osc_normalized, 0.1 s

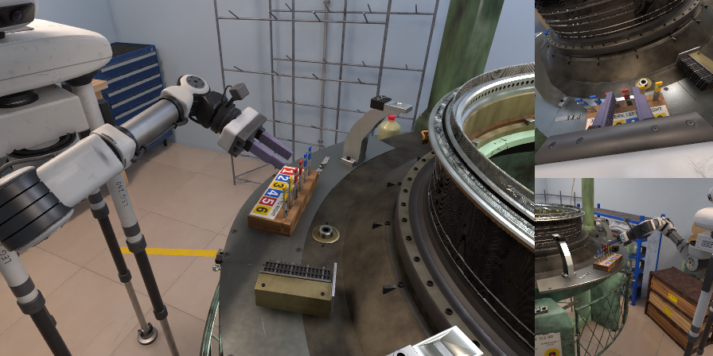R 629 317 1233, 80 33 -50, 38 -93 0, 31. Base. Camera 1046 -135 1575, -60 59 -53, 72 70 -4

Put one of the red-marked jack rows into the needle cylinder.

[0.003, -0.001, 0.002, 0.000, 0.000, 0.000, 0.56, 0.000, 0.000, 0.000]
